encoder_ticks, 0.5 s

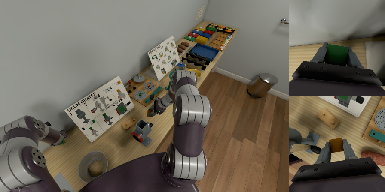R joints 28 44 47 70 -118 -38 -150, 458 -264 125, 24 49 -84, 91 -42 1, 38. L joints 16 47 51 66 24 -22 151, 536 359 98, 51 31 -80, 26 -95 -19, 56. Torso joints 907. Base. Camera 13 -29 927, 58 -24 -78, -38 -92 0
2369,2545,2584,2848,707,1614,341,38,2229,2584,2633,2798,2319,1797,3763,56,907,0,0,2048

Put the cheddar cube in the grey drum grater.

2414,2395,2508,2949,430,1399,287,35,2249,2499,2671,2888,2131,1730,3465,53,907,0,0,2048
